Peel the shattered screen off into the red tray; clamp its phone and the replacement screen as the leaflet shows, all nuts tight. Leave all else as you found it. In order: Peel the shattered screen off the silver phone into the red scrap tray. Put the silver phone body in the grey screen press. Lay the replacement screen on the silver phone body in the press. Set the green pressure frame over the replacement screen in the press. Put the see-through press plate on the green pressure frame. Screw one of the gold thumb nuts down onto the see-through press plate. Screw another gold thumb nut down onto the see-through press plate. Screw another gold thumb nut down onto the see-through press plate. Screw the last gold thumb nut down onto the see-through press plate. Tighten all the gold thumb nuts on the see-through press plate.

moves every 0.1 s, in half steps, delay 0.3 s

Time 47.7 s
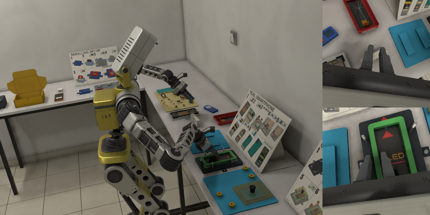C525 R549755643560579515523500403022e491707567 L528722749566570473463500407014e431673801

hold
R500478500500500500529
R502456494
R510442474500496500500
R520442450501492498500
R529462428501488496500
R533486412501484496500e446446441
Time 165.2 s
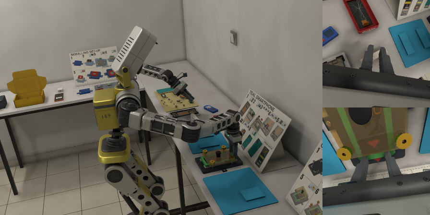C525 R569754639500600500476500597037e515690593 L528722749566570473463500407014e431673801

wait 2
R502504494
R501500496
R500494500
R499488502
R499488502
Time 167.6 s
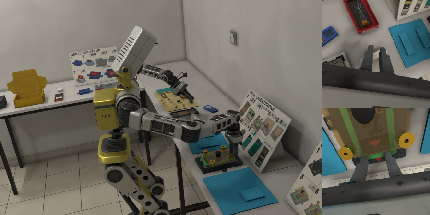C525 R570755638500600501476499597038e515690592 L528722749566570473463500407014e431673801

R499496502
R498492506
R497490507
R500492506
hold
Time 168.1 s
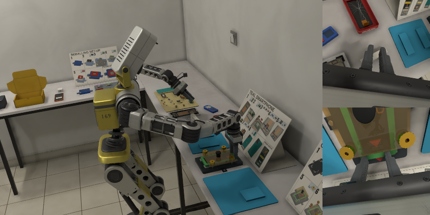C525 R569754638500600500476500597038e515689592 L528722749566570473463500407014e431673801

R500498500
R500498500
hold
hold
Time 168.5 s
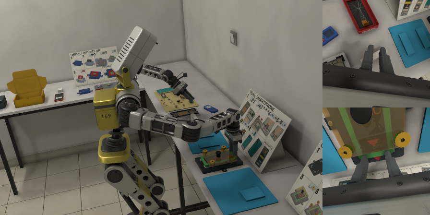C525 R569753639500600500476500597038e515689593 L528722749566570473463500407014e431673801

R500482500500548500500
R494464498500598500500
R476454495500614500500
R455454488500612500500
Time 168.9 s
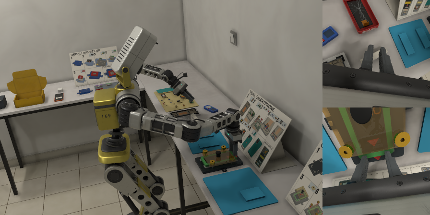C525 R569751639500600500490500599038e515688592 L528722749566570473463500407014e431673801

R436468483500610500500
R421490481501610503500
R414500478501612503500
R414502478500612500500
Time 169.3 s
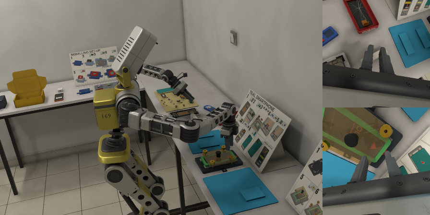C525 R560742637501600500567500574038e512686584 L528722749566570473463500407014e431673801

R416502479500612500500
R417504482501614503500
R429514482501616503500
R445526486501618503500
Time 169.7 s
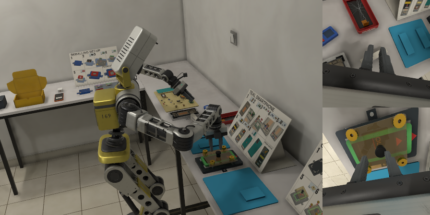C525 R542742633501600500600499500038e504688571 L528722749566570473462500407014e431673801

R466536493499618502500
R484538496499614502500e491516496
R494534500500588500500
R498524499500552500500
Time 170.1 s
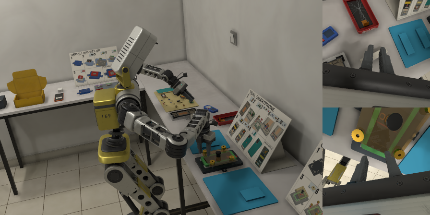C525 R530748630500600500555500417038e497691565 L528722749566570473463500407014e431673801

R500514500500522500500
R502506501
hold
R500500500500500500500
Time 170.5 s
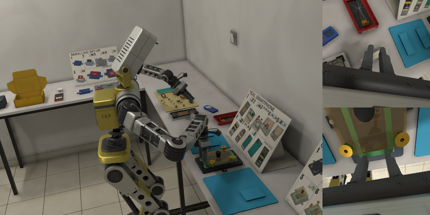C525 R529752629500600500524500403038e496694565 L528722749566570473463500407014e431673801

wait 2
R500508500
R500514500
R500514500
R500508500
R501506498
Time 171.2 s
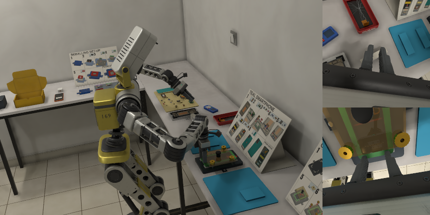C525 R529754629500600500523500403038e496694566 L528722749566570473463500407014e431673801

R501506496
R500506494
R501506492
R502506490
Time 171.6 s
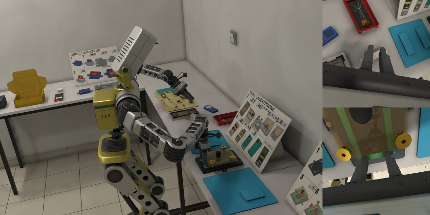C525 R529754629500600500524500403038e496695565 L528722749566570473463500407014e431673801

R502506490
R500502494
R501498496
R499492504
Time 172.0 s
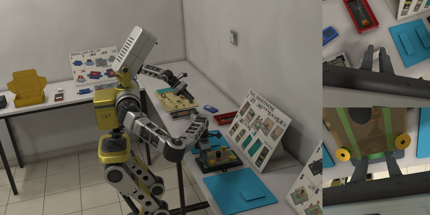C525 R530754629500600501524501403036e496694565 L528722749566570473463500407014e431673801

R498488510
R499490508
hold
hold
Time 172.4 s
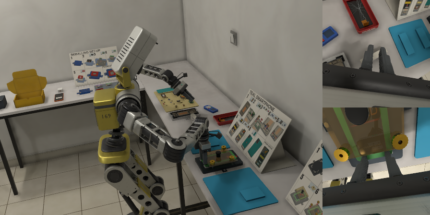C525 R529754629500600500523500403038e496694565 L528722749566570473463500407014e431673801

hold
R500490500500452500500
R500480500500404500500
R501468503500386500500
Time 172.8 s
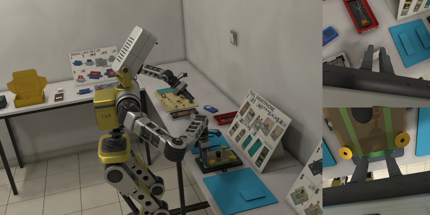C525 R529753630500600500523500403038e496694566 L528722749566570473463500407014e431673801

R503460510500384500500
R507462525500382500500
R510472539500384500500e530482527
R512486544500384500500e533486535
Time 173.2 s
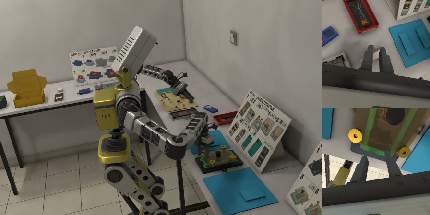C525 R530745631500600500591500458038e498690566 L528722749566570473463500407014e431673801

R512500544500384500500
R511514537500384500500
R508522529500384500500
R506528517500384500500
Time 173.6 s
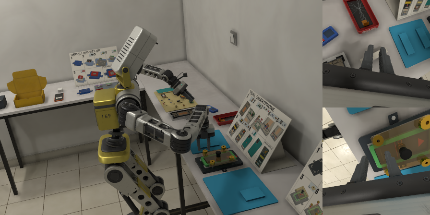C525 R532743639500600500595500532038e505688573 L528722749566570473463500407014e431673801

R503528510500384500500
R501524503500384500500
R500520500500386500500
R500516500500390500500
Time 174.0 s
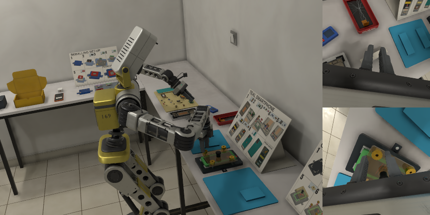C525 R533749644500600500526500597038e507689577 L528722749566570473463500407014e431673801

R500510500500402500500
R502504501500440500500
R500502500
hold
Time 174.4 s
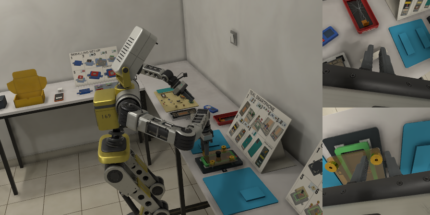C525 R533752644500600500453500588038e507689577 L528722749566570473463500407014e431673801

R500500500500500500500
hold
R500500500
R500500500500500500478
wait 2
